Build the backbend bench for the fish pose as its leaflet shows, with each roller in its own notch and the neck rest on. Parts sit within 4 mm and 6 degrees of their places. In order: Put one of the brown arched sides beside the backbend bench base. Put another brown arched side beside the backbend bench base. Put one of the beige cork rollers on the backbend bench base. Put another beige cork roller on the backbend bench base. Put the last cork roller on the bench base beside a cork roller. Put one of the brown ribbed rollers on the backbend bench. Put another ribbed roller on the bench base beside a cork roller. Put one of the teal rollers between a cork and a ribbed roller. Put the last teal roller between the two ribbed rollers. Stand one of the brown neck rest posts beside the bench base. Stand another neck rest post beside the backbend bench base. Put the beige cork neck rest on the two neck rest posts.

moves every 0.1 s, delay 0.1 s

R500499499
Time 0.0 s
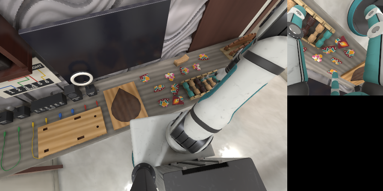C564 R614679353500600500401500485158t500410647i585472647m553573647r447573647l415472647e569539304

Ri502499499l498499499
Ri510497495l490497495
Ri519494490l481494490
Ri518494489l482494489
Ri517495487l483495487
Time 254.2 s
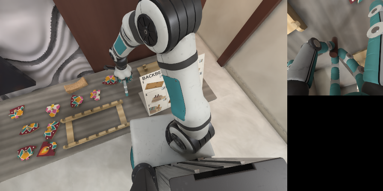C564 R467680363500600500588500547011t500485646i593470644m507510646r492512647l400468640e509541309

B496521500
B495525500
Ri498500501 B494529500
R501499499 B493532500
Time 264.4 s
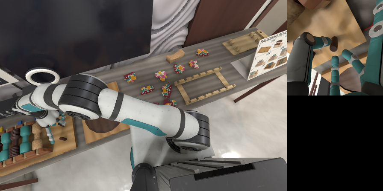C564 R373689297498600495594504535037t500471646i604466637m515520646r485521646l393465634e462575285

R525485518500499500500t500489500i507498494m507510500r493509500
R534489525500497500500t500489500m507510500r493509500l496499496
R541492529500495500500i504499496m506508500r494508500l497499498
R544495531500493500500t500497500i502499497
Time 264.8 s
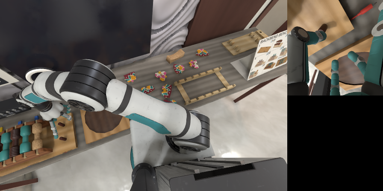C564 R383682305497600495593504537066t500457647i611464631m523532646r476532646l391464633e469565288

R544498532501491500500i502499498l497499497
R544500533501489499500i502499498
R544500532501487499500
R544500532501486499500i502499498
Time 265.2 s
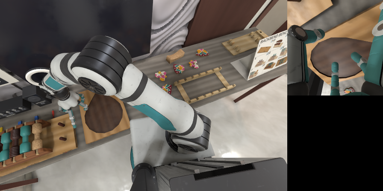C564 R402682319498600495587504549076t500454647i611464631m527537646r473537646l388464630e478555294

R545501532501486499500i503499497
R544501532500487500500
R544500532500487500500
R544500532501486499500
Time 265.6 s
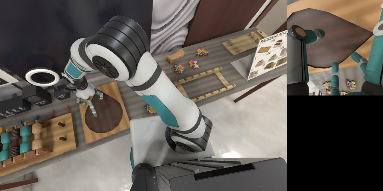C564 R421682333499600495575504566076t500454647i612464630m527537646r473537646l388463629e487550300

R544501532501486499500
R544501532501486500500
R545500532501486500500
R545500531501486499500
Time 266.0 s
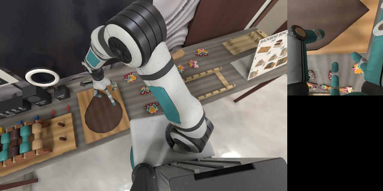C564 R440683348499600496559504581076t500454647i612464630m527537646r473537646l388463629e496546306

R544500532501487500500
R544501532501487500500
R544501532501486500500
R544501531501486499500
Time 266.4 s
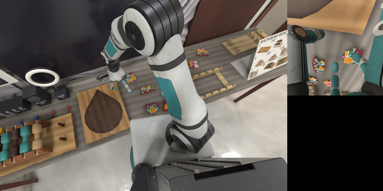C564 R459684362500600497541503591076t500454647i612464630m527537646r473537646l388463629e504545312

R544500531501486499500
R544500531501486500500
R545501532501486500500
R545501532501486500500
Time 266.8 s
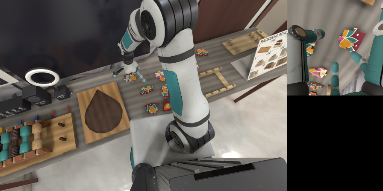C564 R481684378500600498518502598076t500454647i612464630m527537646r473537646l388463629e514546320

R544500532501487500500
R544500532501487500500
R544501532501486499500
R544501532501486499500
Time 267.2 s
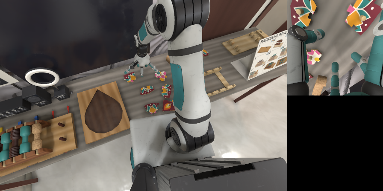C564 R498685390500600498500502600076t500454647i612464630m527537646r473537646l388463629e520548325

R544501531501486500500
R544500532501486500500
R544500532501487500500
R544501531500487500500
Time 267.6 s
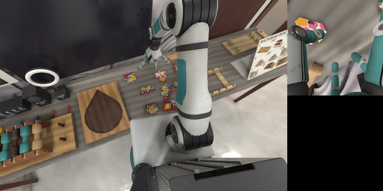C564 R517686405500600499478501597076t500454647i612464630m527537646r473537646l388463629e529553332

R545501531500486500500
R545501532501487500500
R544501532501489500500
R543503531501490500500
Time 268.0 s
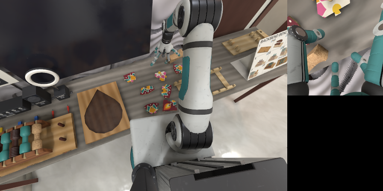C564 R536686419500600499458501591076t500454647i612464630m527537646r473537646l388463629e538560340

R541505530501492500500
R539506528501495500500
R533508524501497499500
R526510518
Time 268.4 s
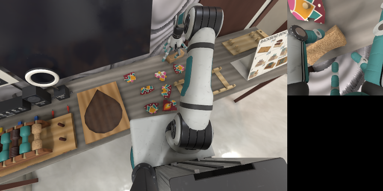C564 R554689432499600499447500585076t500454647i612464630m527537646r473537646l388463629e546572347

R517511512
R510512507
R504508502
R502502500
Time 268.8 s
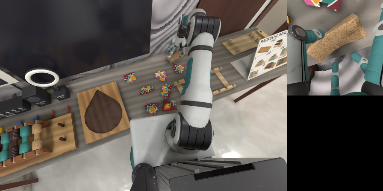C564 R563695439500600499446501584076t500454647i612464630m527537646r473537646l388463629e550582351

hold
hold
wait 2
R499499499
R498499499
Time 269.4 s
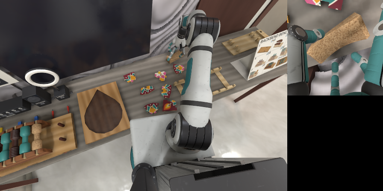C564 R563695439500600500447500584076t500454647i612464630m527537646r473537646l388463629e550582351

hold
hold
hold
R500506499t500503500i501500499m498498500r502497500
R500514499t500505500m498497500r503496500
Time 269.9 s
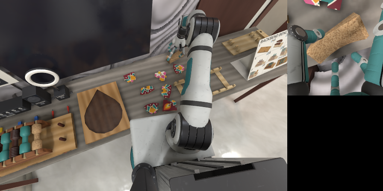C564 R563695439500600500447500584076t500454647i612464630m527537646r473537646l388463629e550582351

R500519500t500505500m498496500
R500520500t500505500m498497500r503496500
R500517499t500505500m498497500r503496500
R500513498t500505500m497497500r503496500
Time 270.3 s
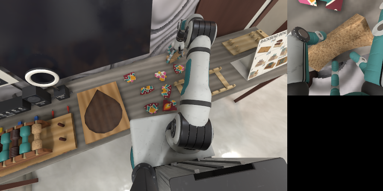C564 R563703439500600499447500584066t500460647i610464631m525534646r476533646l388463629e550587353

R500507499t500505500m497497500r503496500
Rt500505500m498497500r503496500
Rt500501500m498497500r503496500
Rt500499500m498497501r499500500
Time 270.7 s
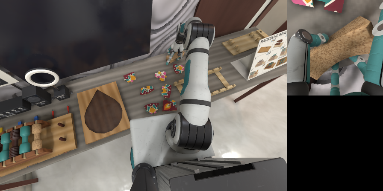C564 R563707439500600500447500584055t500465647i610464631m521529646r479529647l388463629e550589354

Rm498497501r499500500
R500499499500499501500m497496500
Rt500507498m497496498r504495498
R501499499500500500500t500517493i499500500m493489494r509488494l504502504
R501499499t500526487i497501503m488483490r514481490l506502505
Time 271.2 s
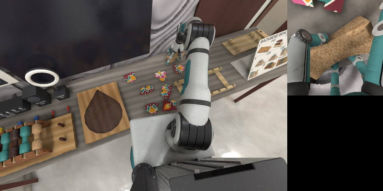C564 R563707439499600499446500584051t500466646i610464632m519527646r481527646l388464630e551589354

R500497499t500527486i494502505m487481489r513481490l506502505
R500485499t500526487i495502504m489481490r511481491l506502505
R499473498i495502504m493481491r507481491l506502505
R494472494i495502504m493480492r507480492l506502504
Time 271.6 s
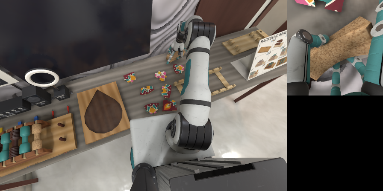C564 R563703439499600500446500584047t500467646i604466637m516527645r484527645l395466636e551588353

R487477489m494480492r506480492l506502504
R477481481500501500500i498500501l506502504
R469484473500503500500m494480491r506480491l507502504
R463488467500505500500
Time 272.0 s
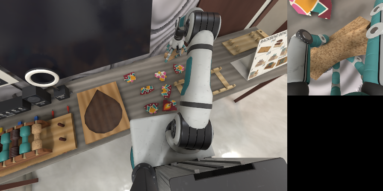C564 R555693433500600500447500585047t500467646i599468641m516527645r484527645l402468641e547576349

R460490465500506500500m495479491r505479491l504501502
R459492465499509500500i501500499m496479491l504501502
R459494465499511501500
R459495465499512501500
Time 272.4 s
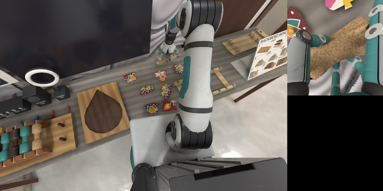C564 R537690418500600500458500591047t500467646i599468641m516527645r484526645l407470643e539562341

R459495465500513500500m497479491r504479491l504501502
R459495465500513500500
R459495465499513501500
R459495465499514501500m498478492r503479492
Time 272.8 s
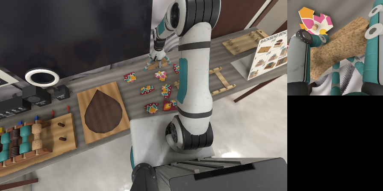C564 R519688403500600500476500597047t500467646i599468641m516527645r484526645l408470644e531553333

R459496465500514500500
R460496465500513500500
R460495465499513501500m499478492r502478492
R460495465499513501500
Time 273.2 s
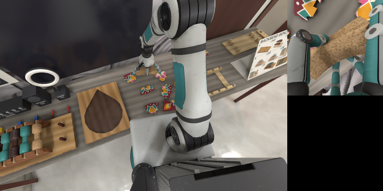C564 R501687388500600500497500600047t500467646i599468641m516526645r483526645l408470644e522547325

R460495465500514501500
R459495465500514501500
R460495465499513501500m500478491r501478491
R460495465499513501500
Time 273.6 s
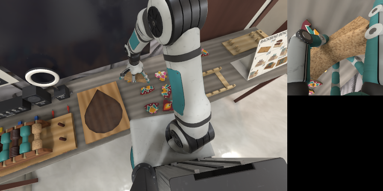C564 R482685373500600500518500598047t500467646i599468641m516526646r483526646l408470644e515544317

R460495465500514500500
R459495465500514500500m501478492r500478492
R459495465499513501500
R460495465499513501500
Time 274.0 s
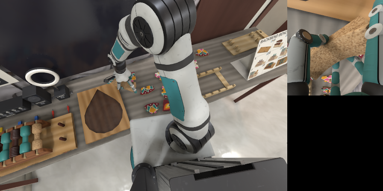C564 R464683358501600500538499592047t500467646i599468641m517526645r483526646l408470644e507542309

R460495465500513501500t500527486m502478492r499478491
R460495465500513501500
R460496465499514501500
R459496465499514501500m503478492r498478492
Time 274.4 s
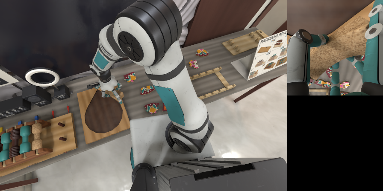C564 R443681341500600500558500581048t500467646i599468641m517526645r483526645l408470644e498542301

R460495465499513500500
R460494465500513501500
R460495465500514501500m504478492r497478492
R459495465500514501500
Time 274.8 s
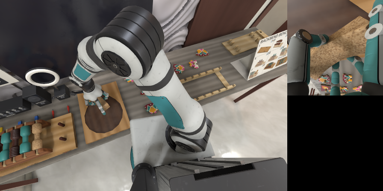C564 R427680327500600500572500569048t500466646i599468641m517526645r483526646l408469644e492544296

R459495465499513501500
R460495465499513501500m505478492r496478492
R460495466500513500500
R460495466500512500500
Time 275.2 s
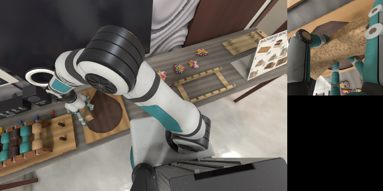C564 R409678312500600500585500553048t500466646i599468641m517526645r483526646l408469644e484548289

R460496465499511501500m506477492r495478492
R460498465499509501500
R461500466500507501500
R465502470500505501500
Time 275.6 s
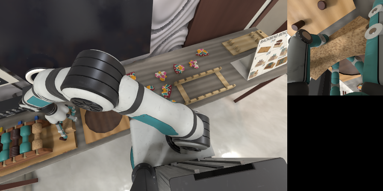C564 R391678297500600500592500539048t500466646i599468641m517526646r483526646l408469644e475556283

R471503474500503501500
R478506481
R484510486m507478493r494478492
R491515492
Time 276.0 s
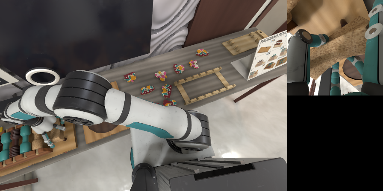C564 R378680287500600500594500535048t500466646i599468641m517526646r483526646l408469644e467564279

R497516496
R500510499
hold
hold
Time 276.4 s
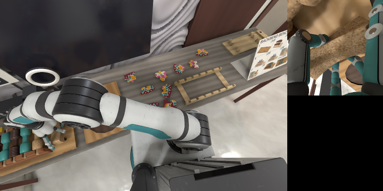C564 R376686285500600500593500535048t500466646i599468641m517526646r482526646l408469644e464569278

Rr493477492
hold
hold
R502499501
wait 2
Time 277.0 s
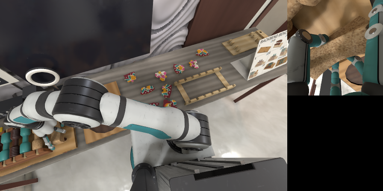C564 R377686286499600500593501535048t500466646i599468641m517526646r482525646l408469644e464569278

hold
R502499501
R502501502
R502503501
R502504500
